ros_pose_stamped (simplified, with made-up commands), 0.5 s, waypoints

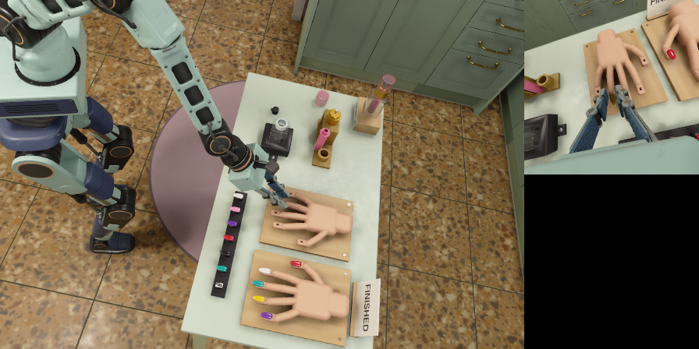R 574 -363 52, 60 -23 -77, -35 -94 0, 19. Camera 319 -789 1021, 20 45 -87, 98 -16 13
pose: {position: {x: 0.5740, y: -0.3627, z: 0.0522}, orientation: {x: 0.924, y: -0.170, z: 0.337, w: 0.060}}
gripper: {position: 0.0187}

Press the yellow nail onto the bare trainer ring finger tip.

pose: {position: {x: 0.5749, y: -0.3622, z: 0.0565}, orientation: {x: 0.924, y: -0.172, z: 0.337, w: 0.061}}
gripper: {position: 0.0000}
